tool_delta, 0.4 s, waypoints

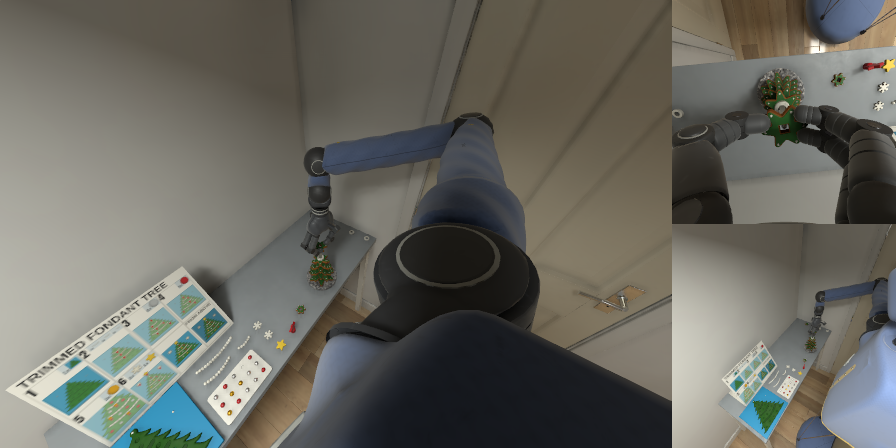R -59 679 591, -2 100 -4, -67 -5 -74, 30, tips 0 -28 158, 15 21 159, -15 28 161. Base. Head -55 43. Camera 897, 0 68 73, 100 0 0

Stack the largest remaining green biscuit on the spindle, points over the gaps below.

R499498535500500500485t500505497i500499499m500493498 B500500500
